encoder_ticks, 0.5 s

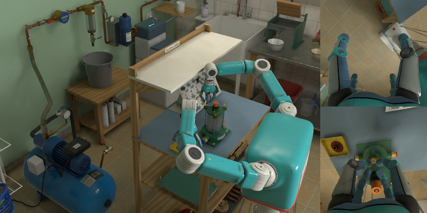R joints 108 70 -97 85 -68 85 5, 521 -341 240, 4 -1 -100, -87 -49 -4, 20, tips 0 -16 123, 16 0 123, 0 17 124, -17 0 123. L joints 105 59 -67 102 -66 102 -20, 417 179 312, 0 0 -100, 0 -100 0, 126, tips 0 73 123, 73 0 123, 0 -73 123, -73 0 123. Torso joints 396. Base. Camera -156 1532 1486, 39 -74 -55, -88 -47 0
3281,2845,942,3020,1273,3015,2100,20,0,-16,123,16,0,123,0,17,124,-17,0,123,3246,2719,1281,3208,1302,3207,1816,126,0,73,123,73,0,123,0,-73,123,-73,0,123,396,0,0,2048

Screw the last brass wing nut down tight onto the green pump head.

3236,2847,961,3043,1245,2988,1756,20,0,-16,123,17,0,123,0,17,124,-16,0,123,3246,2719,1281,3208,1302,3207,1816,126,0,73,123,73,0,123,0,-73,123,-73,0,123,396,0,0,2048
